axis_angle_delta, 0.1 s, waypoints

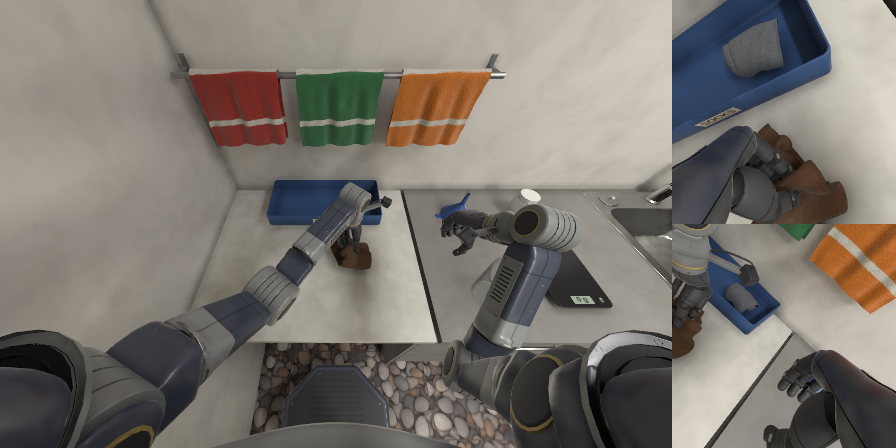R 435 -306 490, 0 0 -100, 99 14 0, 43, tips 15 18 124, 21 75 125, 4 76 125, -13 76 122, -28 78 109. L 519 -64 333, -46 -14 -88, -84 -24 48, 6, tips 16 -29 126, 23 -51 126, 3 -49 127, -12 -46 121, -28 -49 109. Base. Head 0 52. Camera 109 -2 985, 61 0 -79, 0 -100 0

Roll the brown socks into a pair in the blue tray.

right position: 0.0 0.0 0.0; gripper: 4.2; thumb: 0.0 0.0 0.0; ring: 0.0 0.0 0.0; little: 0.0 0.0 0.0
left position: 1.3 0.5 -1.0; rotation: -0.25 0.86 0.45 5.2; gripper: 0.0; thumb: 0.3 -3.7 -1.6; index: -0.4 1.9 -0.9; middle: 0.2 1.0 -0.6; ring: 0.0 0.2 -0.1; little: 0.0 0.0 0.0
base: 0.0 0.0 0.0
head: 0.3 -0.1
